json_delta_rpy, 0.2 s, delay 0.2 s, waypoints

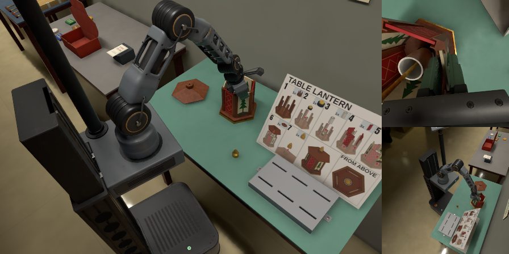R 553 42 936, 33 -10 -94, -30 -95 -1, 15. Base. Camera -14 -669 1754, 26 62 -74, 86 -49 -11

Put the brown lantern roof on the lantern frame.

{"arm": {"position": {"x": 0.1, "y": 0.0, "z": 5.6}, "rotation": {"roll": 0.0, "pitch": -0.1, "yaw": 0.0}}, "base": {"forward": 0.2, "left": 0.0, "turn_left": 0.1}}
